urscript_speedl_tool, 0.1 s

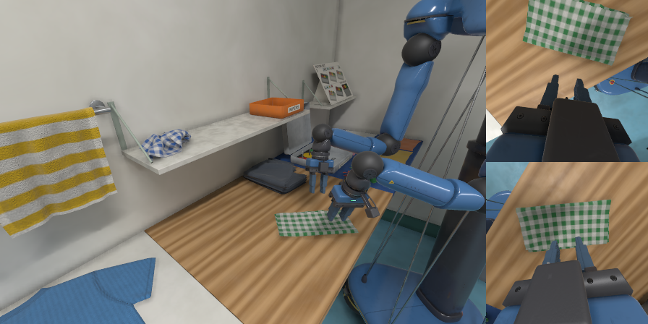R 264 489 781, -11 95 -30, -99 -14 -9, 33. L 279 489 614, -16 95 28, 99 14 9, 33. Base. Camera 1408, -3 41 91, 100 6 0

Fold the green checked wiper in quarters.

speedl(in_tool([-0.028, -0.010, 0.089, 0.00, 0.00, 0.00]), a=5) # right
rq_move(165) # right
speedl(in_tool([-0.026, 0.012, 0.089, 0.00, 0.00, 0.00]), a=5) # left
rq_move(166) # left
set_base([0.000, 0.000, 0.00])
